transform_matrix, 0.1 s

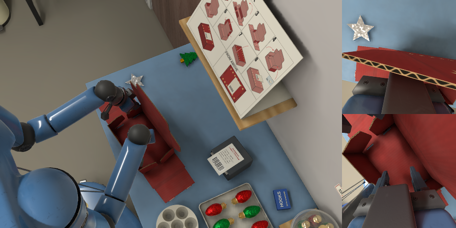R 430 -16 69, 19 25 -95, 80 -60 0, 60. L 504 106 80, 39 -11 -92, -18 -98 5, 0. Base. Camera 149 -522 1479, 28 32 -90, 71 -70 -3
right matrix: 0.567 0.803 0.186 0.430 0.762 -0.596 0.253 -0.016 0.314 -0.002 -0.949 0.069; gripper: 0.060
left matrix: 0.906 -0.175 0.385 0.504 -0.142 -0.983 -0.114 0.106 0.399 0.049 -0.916 0.080; gripper: 0.000
base: 0.000 0.000 0.000

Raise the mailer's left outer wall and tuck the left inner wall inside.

right matrix: 0.738 0.627 0.249 0.430 0.601 -0.779 0.181 -0.037 0.308 0.016 -0.951 0.081
left matrix: 0.916 -0.175 0.362 0.500 -0.145 -0.983 -0.110 0.107 0.375 0.048 -0.926 0.066
